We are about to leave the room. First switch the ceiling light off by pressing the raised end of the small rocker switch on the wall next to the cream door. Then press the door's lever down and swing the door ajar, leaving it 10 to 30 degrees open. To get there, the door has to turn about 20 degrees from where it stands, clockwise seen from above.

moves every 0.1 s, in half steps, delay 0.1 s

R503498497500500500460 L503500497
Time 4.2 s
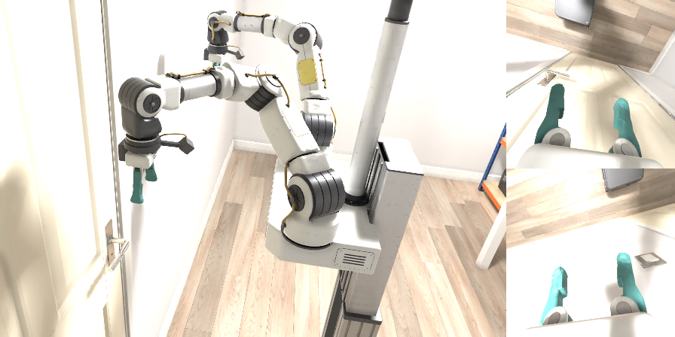C530 R477622615500600500489500401072e546571575 L454625434500600500489500401072e513581486

R497504493501496502460 L507512495506500504500
R490514485501490504460 L512530493513500512500
R480526476503484507500 L519548488522500517500
R472534468503482512500 L524562486527500524500
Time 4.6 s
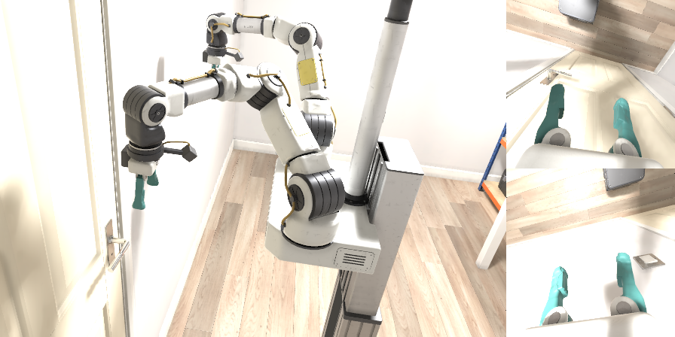C530 R476624613499600501493500400064e546571575 L456629434495600506488505401072e514580486

R465540462502480516460 L526568483529502525500
R465544460501482519468 L524568486530502527500
R464544458499484520500 L523568487529502525500
R462546459498486522500 L523570488530502527500
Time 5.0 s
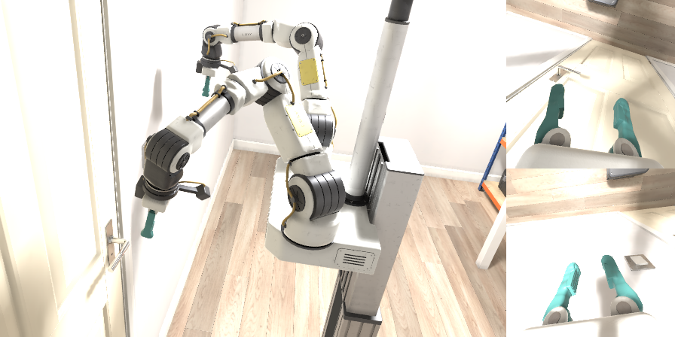C530 R468633606488599501506502400032e547571575 L460643431479594527485524404072e515575481

R464544458496488523500 L523570488528504526500
R464542458497490525500 L522570489528504526500
R466540458497490525500 L522572489528504526500
R468538459497492525500 L520572490528504527500
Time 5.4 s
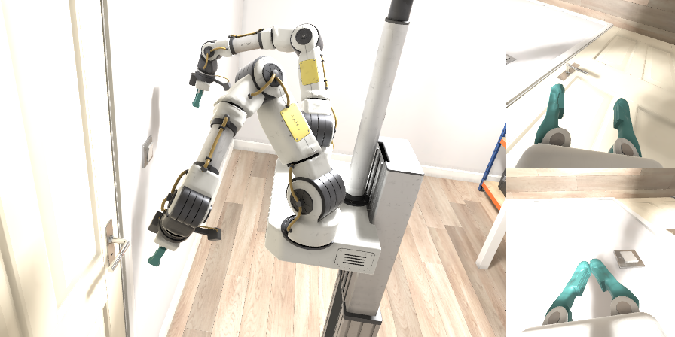C530 R460642599473596498514502401000e547572577 L464658429464582545477539411072e510571467

R469536461495492526500 L520574492528506527500
R472534462495494526500 L519576494528506527500
R474534463495494526500 L519582499530504527500
R475532465493494525500 L515584500531502524500
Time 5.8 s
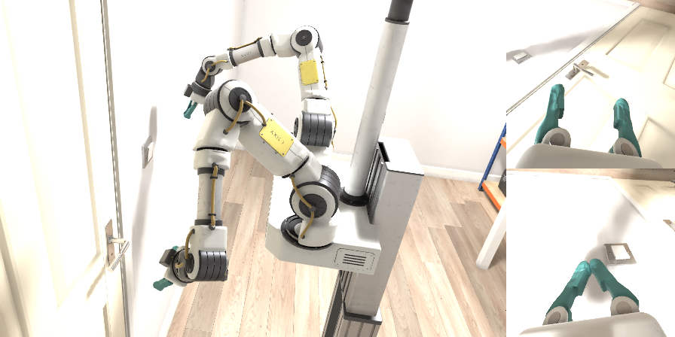C530 R454650591457590493519502402000e548574579 L467674428452563562465551421072e495580451

R477528464493494525500 L511586506530498522500
R479526463493496526500 L505590513532496521500
R481524464495496526500 L497586520533490517500e471614438
R482522466494496524500 L490578528532484511500e483602457
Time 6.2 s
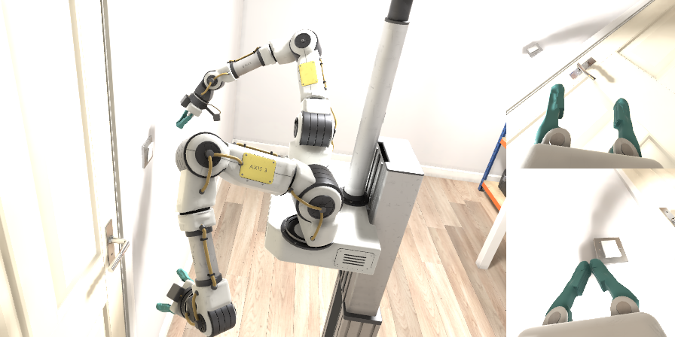C530 R449656584443581488522501402000e548578583 L468691430443539572457561433072e484601434

R483522468493496525500 L479564534530480505500
R485522469493498525500 L474552538530476499500
R488518470493498525500 L472536537527474493500
R488516470493496525500 L470526538527472491500
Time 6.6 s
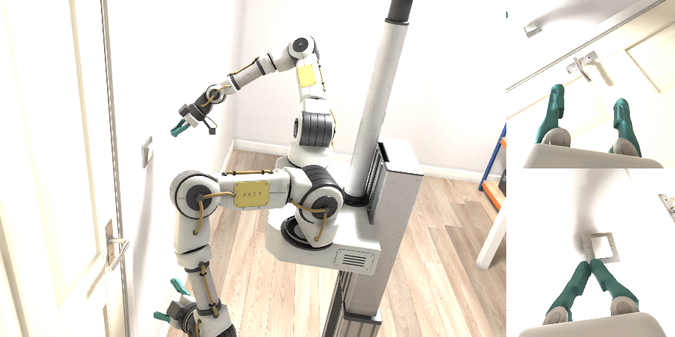C530 R444662576429568483524500403000e548584588 L463705438430521568467575443072e481621426

R490516470493496525500 L468516534526472490500
R490514470493498525500 L468510534526472490500
R493512471494498522500 L471506531522476491500
R496508478495498519500 L477504524519480493500
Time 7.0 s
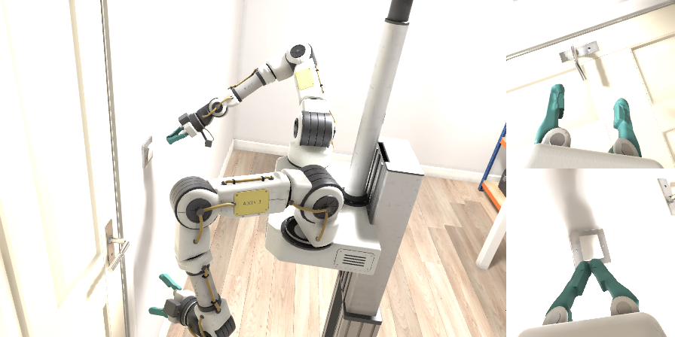C530 R442665570419555478526500404000e547592593 L456707445419514556482586452072e482623425

R498504486496498512500 L487502516513488495500
L497498508506494498500
L500498500
hold
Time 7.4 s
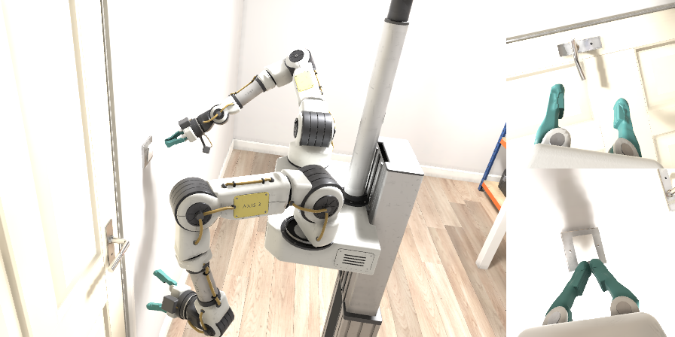C530 R441666569417550477527500404000e548595595 L454708447416513552487589456072e482624425

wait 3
R504498499
L504496500
R504496499
hold
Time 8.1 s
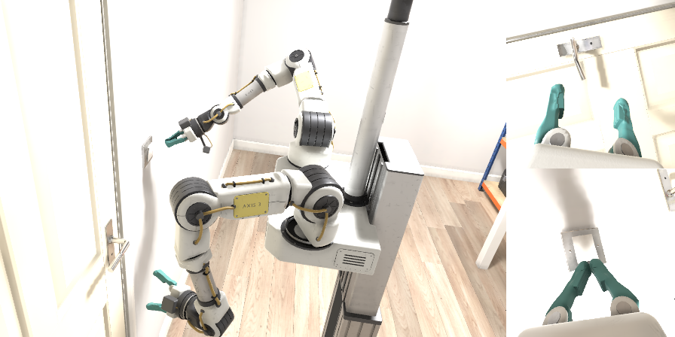C530 R441666569417550477527500404000e548595595 L454707447416513552487589456072e482623425

hold
R499500498 L500500500
R488510492 L494500507506494498500
R475518486 L484498515513486495500
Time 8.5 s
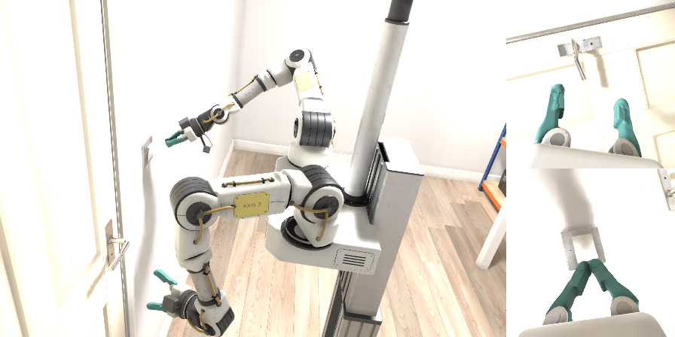C530 R441666568417550477527500404000e546595595 L454708447416513552487589456072e482624425

R465524484 L477496522519478494500
R462522487 L473496524523474493500
R465514493 L472496526523474493500
R471506499 L472494526524474495500
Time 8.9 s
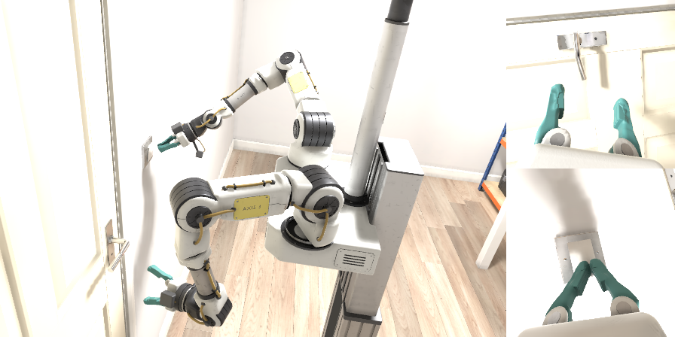C530 R433671566417550476527500404000e537598594 L449707452409511540497595468072e482624424

R478500500 L474492526524474495500
R485498500 L474490526524472495500
R489498500 L472490526525474497500
L470490527525474497500
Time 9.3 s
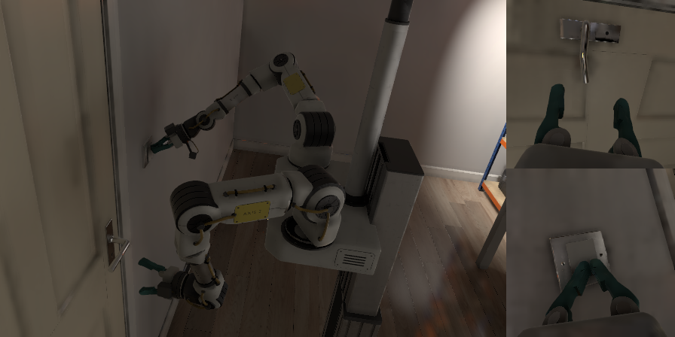C530 R429671566417550476527500404000e535599594 L444706457404509526505598482072e482626423

L476490520520478496500
L481492516514482498500
L488494509509490501500
L497498503
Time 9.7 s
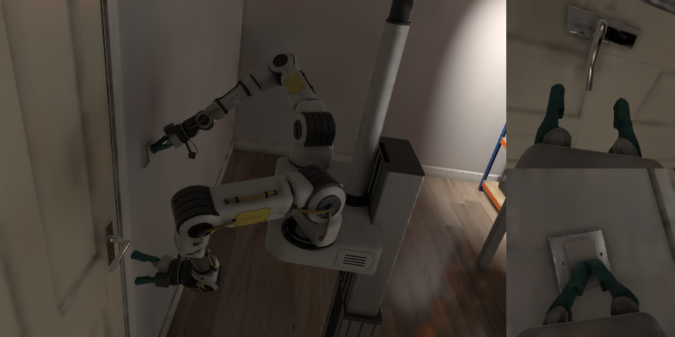C530 R429671566417550476527500404000e534600594 L438704462401508511508600498072e482629424

hold
hold
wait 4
L498500501
hold
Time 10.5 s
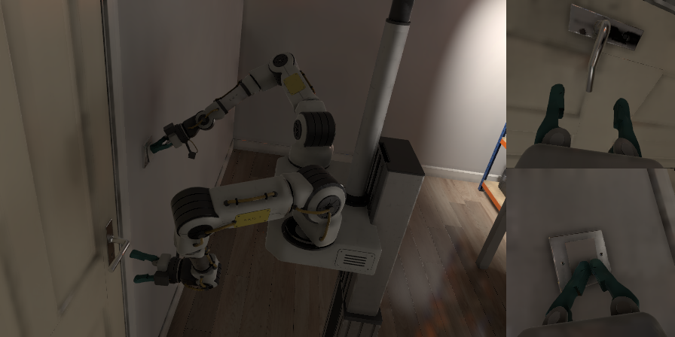C530 R429671566417550476527500404000e534600594 L438704462401508511508600499072e482629423

hold
hold
R510496498 L483500500500500500472
R525494497500500500540 L466502501
R541486494500500496540 L458502502
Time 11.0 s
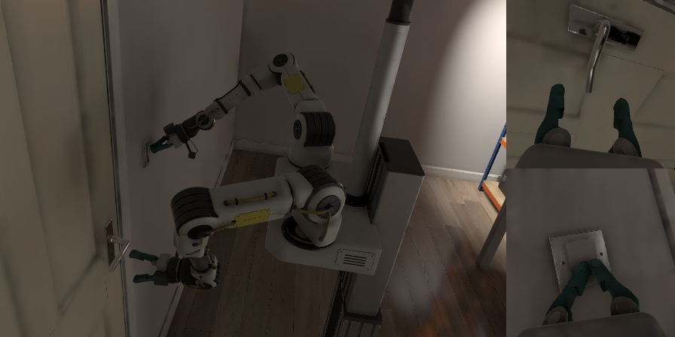C530 R430671566417550477527500404000e536598594 L435705462401508511508600499072e482629424

R549476493499500492540 L460500503
R551468493497500488540 L462500502
R545464495497500488540 L464500502
R539462495500498489540 L471502503
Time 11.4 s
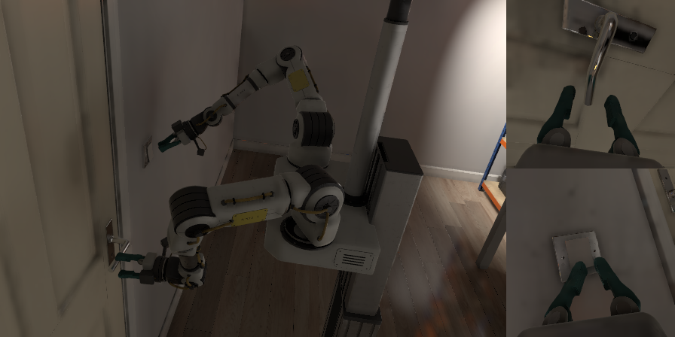C530 R439666565420555476527497404037e543590591 L426705463401508511508600499044e481629426

R535460495500498489529 L475502503499500498460
R530464494499500492500 L487500501499500498460
R525470497500500494500 L497498499500500500470
R514482497
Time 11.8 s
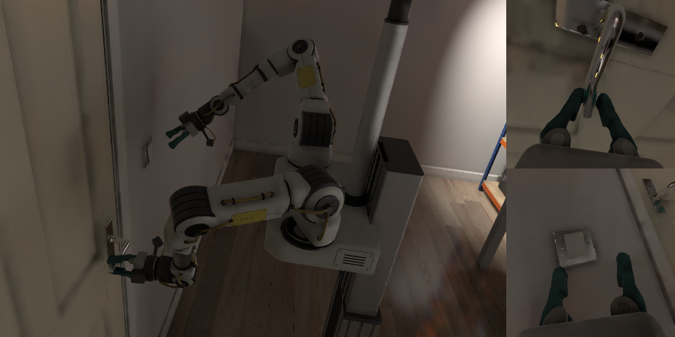C530 R445660564423560476527496404072e549585589 L422705464401508511508600499012e481629426

hold
hold
hold
hold
